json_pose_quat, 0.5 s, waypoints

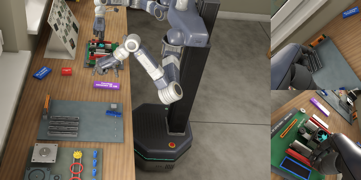R 464 -178 83, 0 0 -100, -1 100 0, 0, tips 15 43 124, 24 51 125, 6 50 124, -10 41 61, -21 40 55. L 431 396 251, 1 1 -100, -100 0 -1, 72, tips 15 13 123, 15 -106 123, 6 -43 74, -10 -40 66, -21 -39 59. Base. Camera 446 1673 1293, -10 -74 -66, -99 4 11
{"right": {"position": [0.464, -0.178, 0.083], "rotation": [0.000, 0.004, -1.000, -0.002], "gripper": 0.000, "thumb": [0.015, 0.043, 0.124], "index": [0.024, 0.051, 0.125], "middle": [0.006, 0.050, 0.124], "ring": [-0.010, 0.041, 0.061], "little": [-0.021, 0.040, 0.055]}, "left": {"position": [0.431, 0.396, 0.251], "rotation": [0.004, -0.708, 0.706, 0.000], "gripper": 0.072, "thumb": [0.015, 0.013, 0.123], "index": [0.015, -0.106, 0.123], "middle": [0.006, -0.043, 0.074], "ring": [-0.010, -0.040, 0.066], "little": [-0.021, -0.039, 0.059]}, "base": [0.000, 0.000, 0.000]}

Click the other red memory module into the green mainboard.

{"right": {"position": [0.463, -0.171, 0.077], "rotation": [0.001, 0.004, -1.000, -0.001], "thumb": [0.015, 0.046, 0.123], "index": [0.023, 0.049, 0.124], "middle": [0.006, 0.050, 0.125], "ring": [-0.010, 0.042, 0.060], "little": [-0.021, 0.040, 0.054]}, "left": {"thumb": [0.015, 0.012, 0.123], "index": [0.015, -0.106, 0.124]}}
